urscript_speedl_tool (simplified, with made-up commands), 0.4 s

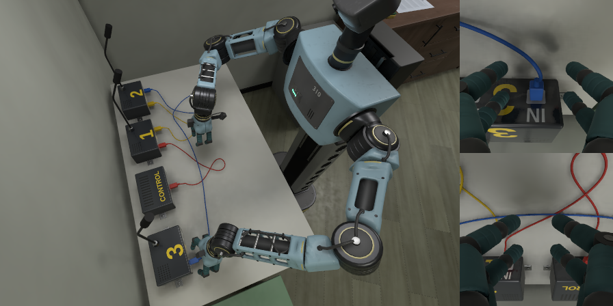R -92 782 484, -14 99 -5, 36 0 -93, 31, tips 19 -23 131, 19 23 131, -19 24 131, -19 -23 131. L -67 856 56, -36 92 -13, 36 1 -93, 58, tips 18 37 131, 19 -37 131, -19 -39 131, -19 39 131. Base. Camera 903, 3 88 47, 100 -3 0

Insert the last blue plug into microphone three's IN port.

right: speedl(in_tool([0.000, 0.000, 0.000, 0.00, 0.00, 0.00]), a=5)
right: rq_move(185)
right: set_thumb([0.000, 0.000, 0.000])
right: set_index([0.000, 0.000, 0.000])
right: set_middle([0.000, 0.000, 0.000])
right: set_ring([0.000, 0.000, 0.000])
left: speedl(in_tool([0.051, 0.002, -0.188, 0.00, 0.00, 0.00]), a=5)
left: rq_move(119)
left: set_thumb([0.000, 0.000, 0.000])
left: set_index([0.000, 0.000, 0.000])
left: set_middle([0.000, 0.000, 0.000])
left: set_ring([0.000, 0.000, 0.000])
set_base([0.000, 0.000, 0.000])
